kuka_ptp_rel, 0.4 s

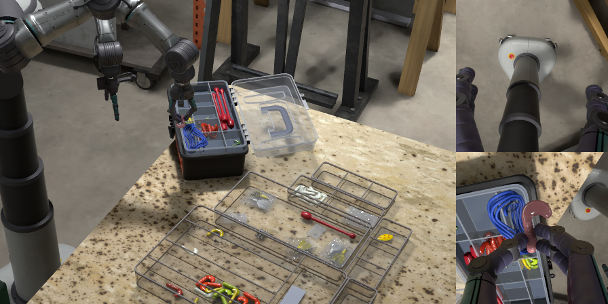R joints 115 -10 -44 79 -127 59 -34, 394 -295 1079, 0 0 -100, -97 25 0, 5, tips 0 -9 96, 8 7 97, -8 7 97. L joints 88 0 53 91 86 54 3, 276 -14 938, 0 0 -100, 0 -100 0, 83, tips 0 50 96, 8 -49 97, -8 -49 97. Torso joints 486. Camera -24 -1728 2179, 27 73 -63, 95 -32 4

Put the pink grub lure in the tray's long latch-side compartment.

R: PTP_REL {A1 0.37, A2 -8.71, A3 12.39, A4 -7.66, A5 -8.71, A6 -1.67, A7 11.28}
R: GRIP(2.5)
L: PTP_REL {A1 -0.05, A2 0.02, A3 -0.04, A4 -0.03, A5 -0.04, A6 -0.05, A7 -0.02}
